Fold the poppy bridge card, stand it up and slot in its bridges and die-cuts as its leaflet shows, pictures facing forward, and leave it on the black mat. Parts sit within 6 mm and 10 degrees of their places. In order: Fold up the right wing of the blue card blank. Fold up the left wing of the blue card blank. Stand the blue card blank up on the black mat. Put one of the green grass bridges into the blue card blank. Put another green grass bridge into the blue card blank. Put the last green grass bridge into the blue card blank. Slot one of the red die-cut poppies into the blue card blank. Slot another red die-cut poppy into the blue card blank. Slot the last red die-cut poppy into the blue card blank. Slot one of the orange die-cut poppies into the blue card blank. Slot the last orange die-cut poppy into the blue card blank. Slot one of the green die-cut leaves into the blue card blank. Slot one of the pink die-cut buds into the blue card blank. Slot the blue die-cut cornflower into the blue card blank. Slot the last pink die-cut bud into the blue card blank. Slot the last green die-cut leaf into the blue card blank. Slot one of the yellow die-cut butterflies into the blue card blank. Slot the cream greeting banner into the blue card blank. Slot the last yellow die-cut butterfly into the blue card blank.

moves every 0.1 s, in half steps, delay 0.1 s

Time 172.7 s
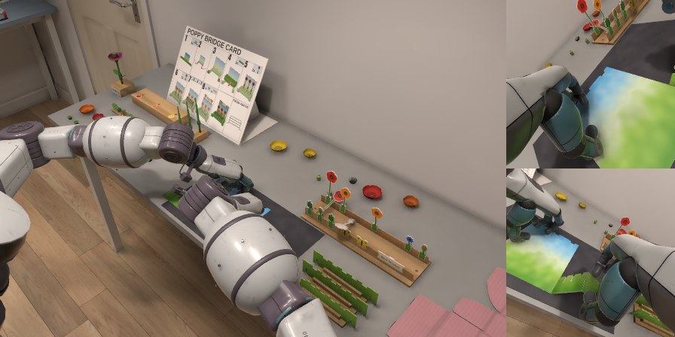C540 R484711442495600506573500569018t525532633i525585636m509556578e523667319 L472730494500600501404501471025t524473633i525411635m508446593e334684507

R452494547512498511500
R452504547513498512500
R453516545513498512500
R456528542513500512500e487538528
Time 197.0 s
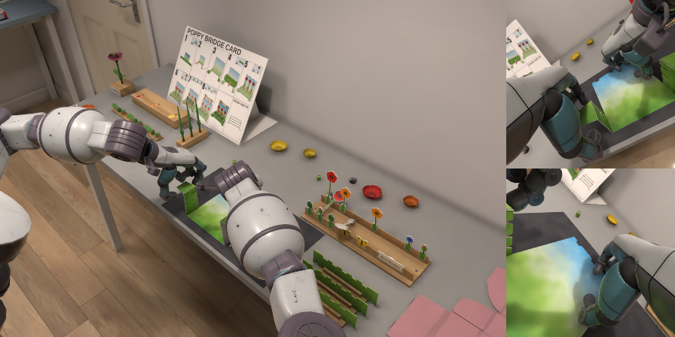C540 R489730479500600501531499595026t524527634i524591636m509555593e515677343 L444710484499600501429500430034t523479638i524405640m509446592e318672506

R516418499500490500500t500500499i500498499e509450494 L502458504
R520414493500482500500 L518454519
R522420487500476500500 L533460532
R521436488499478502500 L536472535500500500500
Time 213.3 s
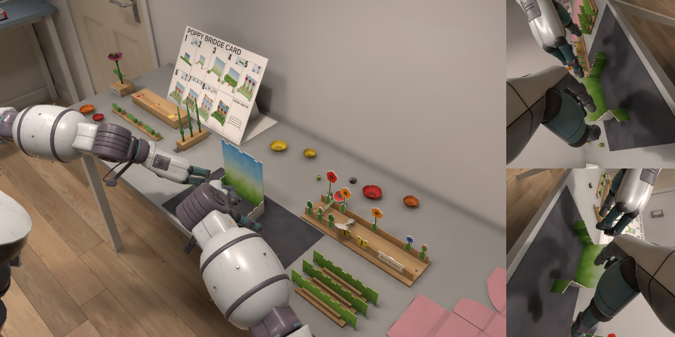C540 R486707458562571533453500588084t521487652i522629653m508554595e517694322 L450706494536570562413501549026t522466653i530419655m505419654e298660499

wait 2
Rt499512501i508498501
Rt498521503i509490503
Rt497533503i507484504
Rt498531501i502483503
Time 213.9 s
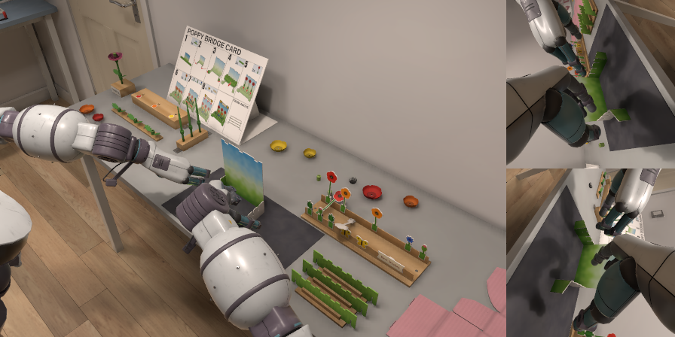C540 R486707458562571533453500588067t520501654i530623655m508554593e517694322 L450706494536570562413501549026t522466653i530419655m505419654e298660499

Rt500530499i500486502
Rt503529497i500491501
Rt504525496i500494499
Rt504524495
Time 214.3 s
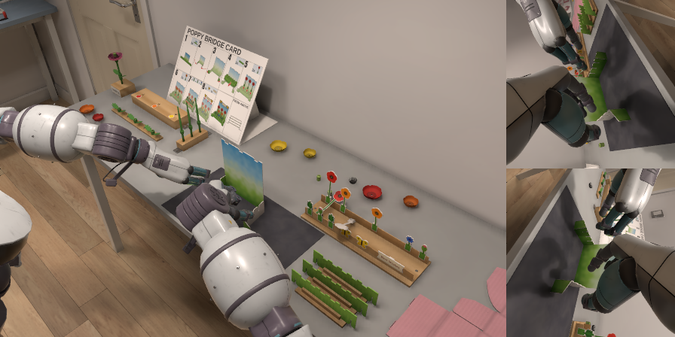C540 R486707458562571533453500588020t520539653i530606658m508554593e517694322 L450706494536570562413501549026t522466653i530419655m505419654e298660499

Rt503516496i500496499
Ri500494499
Ri500493499
Ri499494499
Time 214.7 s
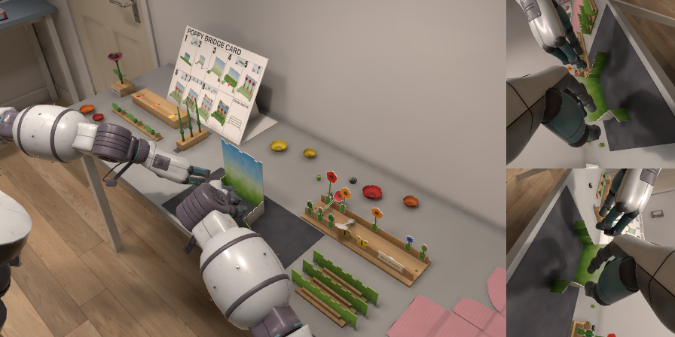C540 R486707458562571533453500588000t524559649i530599656m508554593e517694322 L450706494536570562413501549026t522466653i530419655m505419654e298660499

R502500497500502500500 L500500503497498500500
R514498481505512506500i500498499 L500492520487492498500
R525496464512522514500 L497484538475486494500
R532496454515526516500 L495480546469482492500
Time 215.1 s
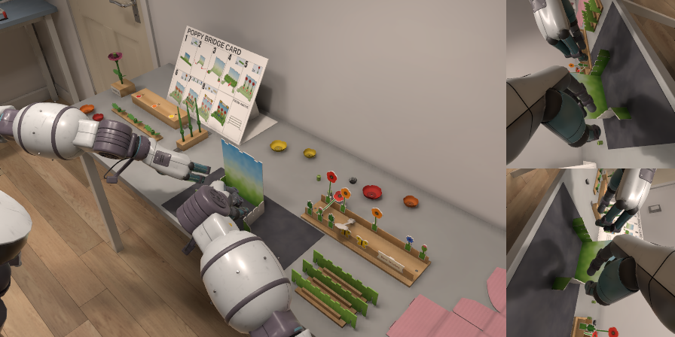C540 R488707455561573531459496591000t524559649i530595655m508554593e517695320 L450705497534574558411506546026t522466653i530419655m505419654e298659499

R535494451515528516500e495530446 L494480548467480490500
R535496451517530518500e494528448 L495482549467482490500
R533496452517530518500 L494482551469482492500
R535496454515530516500 L494482551469482492500
